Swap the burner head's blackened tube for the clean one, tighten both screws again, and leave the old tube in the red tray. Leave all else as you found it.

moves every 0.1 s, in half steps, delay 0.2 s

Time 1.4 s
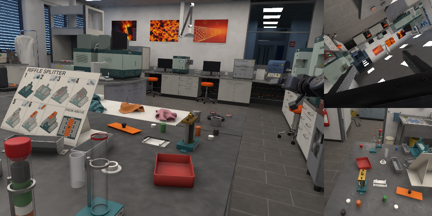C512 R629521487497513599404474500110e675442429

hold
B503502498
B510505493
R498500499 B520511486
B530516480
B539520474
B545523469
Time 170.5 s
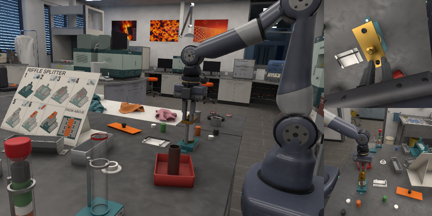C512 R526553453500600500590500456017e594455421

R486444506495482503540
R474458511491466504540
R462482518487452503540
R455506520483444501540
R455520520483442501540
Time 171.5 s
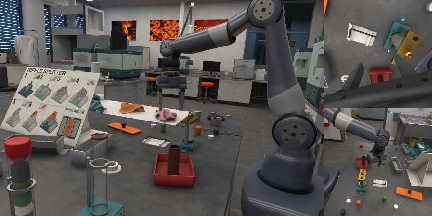C512 R509548460507598479596499528076e576460432

R459536526486440490500
R459538526487438488500
R462538525487440486500
R466536524489448487500
R471532521491456487500
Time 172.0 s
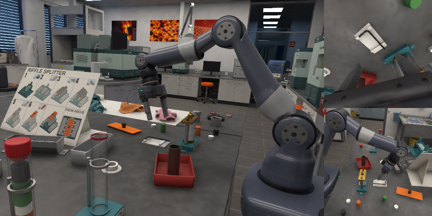C512 R497558467530592475565499576080e554475444

R482526514493470490500
R492520508496482493500
R499510504499492496500
R502502501
hold
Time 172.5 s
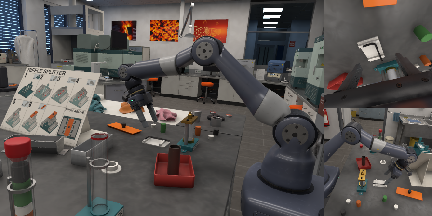C512 R492566471546587481539500592080e538491448

hold
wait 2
R511512497497500495460
R519528493494502490460
R523536492493502488460
R523538492493500488500
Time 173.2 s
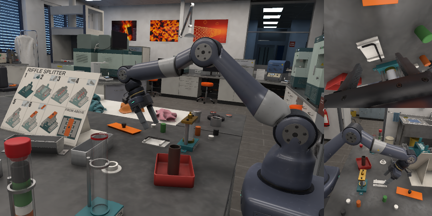C512 R493569471549585479540500592080e538492448

R519534493495500488500
R514530496496500491500
R507524498497500495460
R504522499497500495460
R502514501499500498466
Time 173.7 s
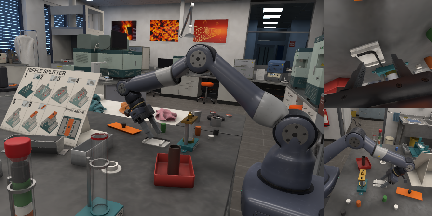C512 R497578469557579475540500592052e534498450

R502504501
hold
R502498501500500500475
hold
hold
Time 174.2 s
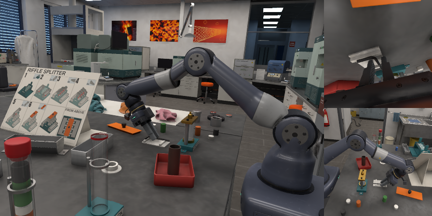C512 R497580469558578475540500592014e534499451

hold
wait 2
R502484501503500505500
R500468500506500514500
R501448504510498524500
R504436509514494533500
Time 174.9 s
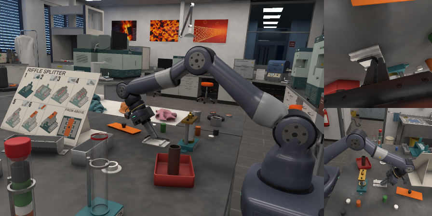C512 R497578469556580476540500592005e534498450

R508428517519488545500
R512428522520482554500
R516434525519480557500
R521442522517478557500
R529444516513476556500
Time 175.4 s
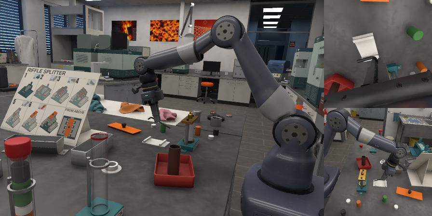C512 R498561473522597493530500595005e553475443

R538442511511476557500
R549440502508478558500
R560440492506478558500
R573440483505478557500
R581442477501478554500
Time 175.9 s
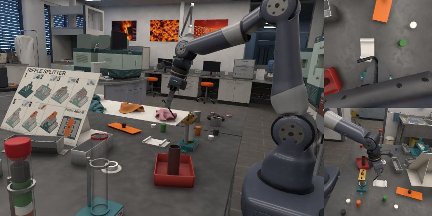C512 R508545476468595502509501600005e586458430

R577450476499480548500
R569460478498482543500
R553478482498484535500
R539496486499488527500
R523514492498492516500
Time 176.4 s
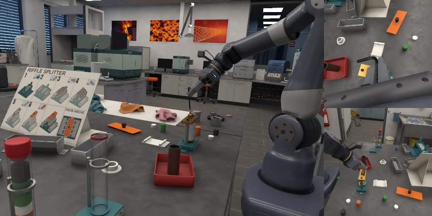C512 R528532471429571494491500600005e608455410

R509524496
R502518499
R500506500500500500500
hold
R500500500
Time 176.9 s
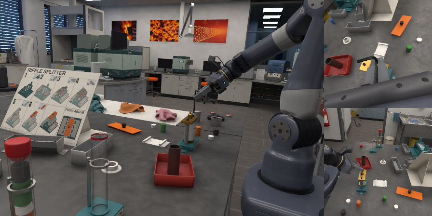C512 R533535469423563490487500599005e607455409

hold
R498506501500498500500
R495510505
R496510505
R499508502
R502508501
R500508500500502500500
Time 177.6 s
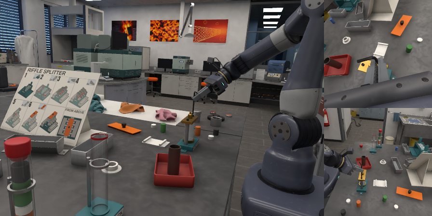C512 R532537470423563489486500599005e606455411

R499506502500516500500
R499506502500530500500
R500508500501536498500
R500508500501538498500
R502508501499538498500
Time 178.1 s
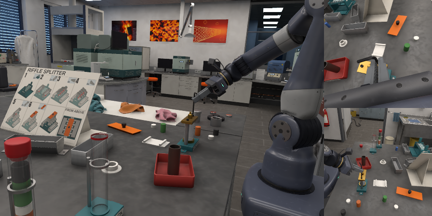C512 R532537470422562498497500600005e608455407

R502508501499538498500
R502508501499538498500
R502508501499538498500
R502510501499534498500
R502510501499530498500
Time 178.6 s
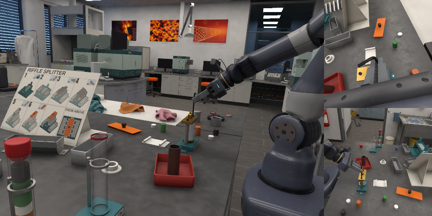C512 R532538470427562528535500594005e621458396

R501510502499524498500
R499508502498520499500
R500508500498516499500
R498508499498514499500
R498508499499512498500
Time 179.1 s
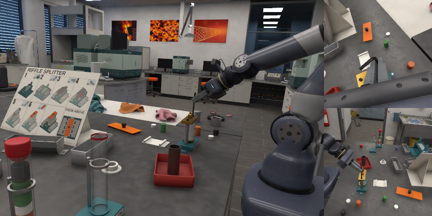C512 R532538470435562543555500583005e626460397

R498508499499512498500
R498510499496514499500
R500510500496518499500
R500510500496524499500
R500510500498528499500
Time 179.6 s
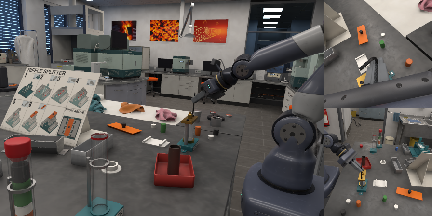C512 R532538470441562551565500576005e629460400

R499508502498532499500
R498508501498534499500
R498508501498522499500
R498502501498508499500
hold
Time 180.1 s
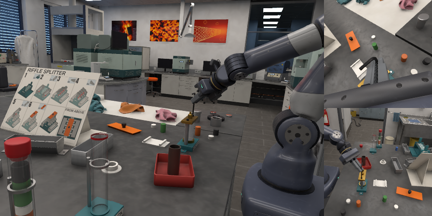C512 R532538470458562566584499554005e625457409

hold
R500502500499514502500
R500502500499528502500
R499502502500534500500
R499502502499536502500
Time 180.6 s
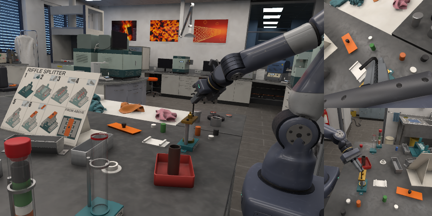C512 R532538470461563568587500550005e624457410

R500502500498536501500
R498504499498534501500
R498504499498534501500
R498504499499532502500
R498504499498520501500
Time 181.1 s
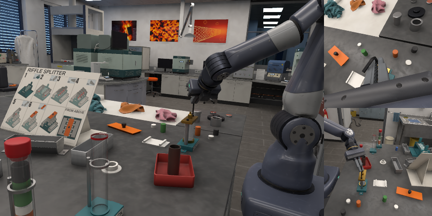C512 R533538470484563576598500520005e611455415

R498504499498508501500
hold
hold
R498506499498486499500
R498508499498468499500
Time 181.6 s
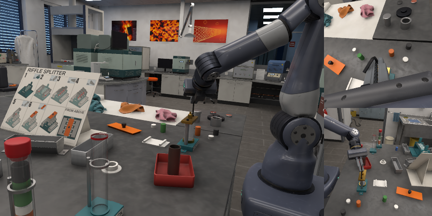C512 R533539470496562578600500506005e605455416

R498508499498460501500
R498508499496460501500
R498508499496460499500
R498504499498462499500
R498492499498476499500
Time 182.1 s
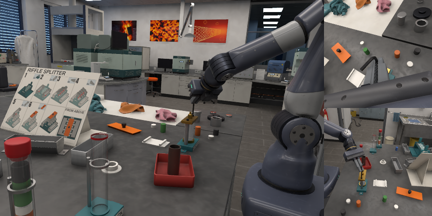C512 R532539470474562574594500534005e616455414

R498478501498488499500
R488468499500482500500
R483468495500470500500
R476478491500460500500
R474488490499456502500
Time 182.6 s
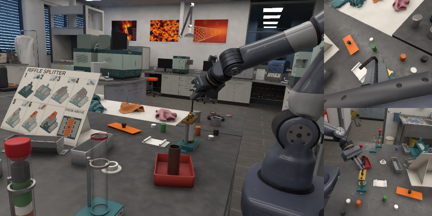C512 R531534470458563565584500554005e626458410

R476494491500458500500
R482494491500462500500
R486496490500466500500
R488498490502470501500
R491498487500470500500
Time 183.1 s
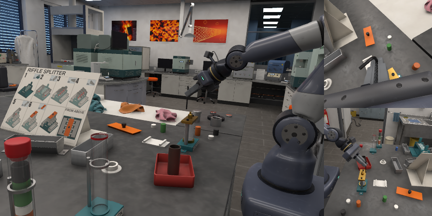C512 R525531467437563545559501581005e629459403

R494500486501468498500
R495498482500462500500
R494498476500458500500
R499496468500452500500
R506498462500444500500
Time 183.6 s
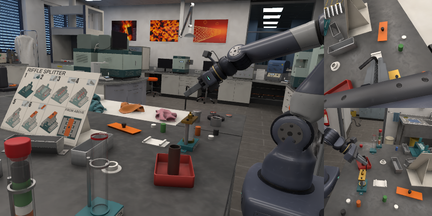C512 R523531463427563525532500595005e625459399

R510502465499446502500
R509510467499452502500
R507520477500468500500
R505526491500484500500
R503520497500494500500
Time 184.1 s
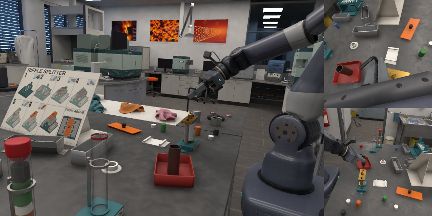C512 R525532454423562490487500599005e617457400

hold
hold
hold
R500506500501500498500
R500512500
R500512500
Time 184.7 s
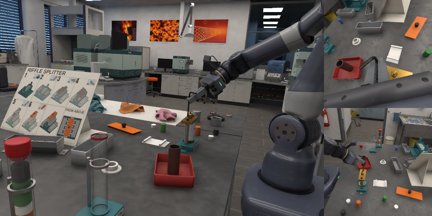C512 R525535453423563487483500599005e614456402

R502508501
R502508501
R500508500500504500500
R500506500500516500500
R500506500501530498500
